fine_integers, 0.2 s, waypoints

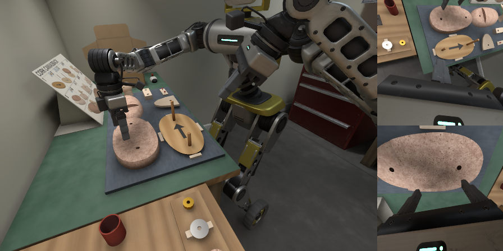R 539 -61 900, 6 3 -100, 4 100 3, 99. L 336 192 1038, 30 -49 -82, -67 -72 18, 0. Base. Camera 629 454 1197, -48 -69 -54, -80 60 -6
53915,-6106,90047,642,30779,489,9949,33609,19191,103795,25209,-9185,6636,0,0,0,0

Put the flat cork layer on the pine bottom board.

56992,-8300,89949,2685,31019,219,9949,34639,15043,101558,26578,-6386,5061,0,-14,-2,2
